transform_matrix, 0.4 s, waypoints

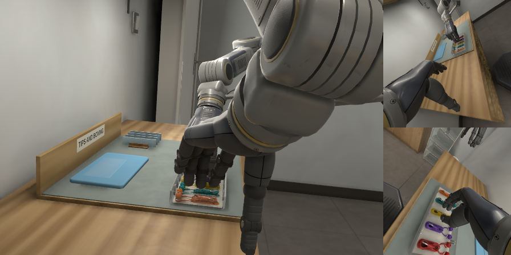R 390 -2 58, 0 0 -100, 8 100 0, 17, tips 15 31 125, 24 62 125, 7 62 125, -10 40 66, -21 39 59. L 349 393 145, 8 -18 -98, -40 89 -20, 96, tips 15 12 123, 21 -106 124, 4 -106 125, -13 -107 122, -28 -104 102. Base. Camera 358 780 313, 10 -97 -21, -99 -11 8
right matrix: -0.997 0.075 0.003 0.390 0.075 0.997 0.002 -0.002 -0.002 0.002 -1.000 0.058; gripper: 0.017; thumb: 0.015 0.031 0.125; index: 0.024 0.062 0.125; middle: 0.007 0.062 0.125; ring: -0.010 0.040 0.066; little: -0.021 0.039 0.059
left matrix: -0.912 -0.401 0.082 0.349 -0.409 0.894 -0.183 0.393 0.000 -0.201 -0.980 0.145; gripper: 0.096; thumb: 0.015 0.012 0.123; index: 0.021 -0.106 0.124; middle: 0.004 -0.106 0.125; ring: -0.013 -0.107 0.122; little: -0.028 -0.104 0.102
base: 0.000 0.000 0.000

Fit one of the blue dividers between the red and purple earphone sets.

right matrix: -0.998 0.066 -0.004 0.390 0.066 0.998 0.012 -0.002 0.005 0.011 -1.000 0.066; gripper: 0.018; thumb: 0.014 0.031 0.125; middle: 0.006 0.063 0.125; little: -0.021 0.040 0.059
left matrix: -0.912 -0.401 0.082 0.349 -0.410 0.894 -0.183 0.394 0.000 -0.200 -0.980 0.145
